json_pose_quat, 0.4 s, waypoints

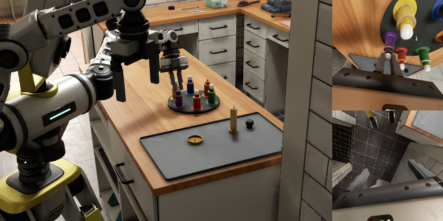R 404 4 432, 0 0 -100, 0 100 0, 110. L 12 687 95, 40 -30 -86, 60 80 0, 16. Base. Camera 1071 -747 848, -56 71 -43, 80 60 -5
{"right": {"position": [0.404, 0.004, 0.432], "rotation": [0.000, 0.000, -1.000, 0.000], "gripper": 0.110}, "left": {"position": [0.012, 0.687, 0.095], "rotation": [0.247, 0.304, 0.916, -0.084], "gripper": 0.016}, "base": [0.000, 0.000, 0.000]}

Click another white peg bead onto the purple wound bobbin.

{"right": {"position": [0.404, 0.005, 0.432]}, "left": {"position": [0.010, 0.688, 0.073], "rotation": [0.244, 0.303, 0.917, -0.083], "gripper": 0.000}}
